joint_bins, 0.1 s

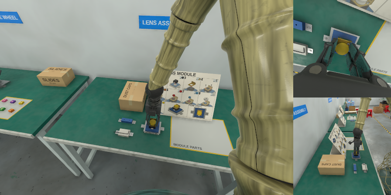R joints 142 4 8 125 -25 -19 52, 594 -177 70, 0 0 -100, -41 -91 0, 36. Torso joints 610. Base. Camera 132 -21 667, 73 -19 -65, -25 -97 0

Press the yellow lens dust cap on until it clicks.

128 128 128 128 128 128 128 3 128 128 128 128
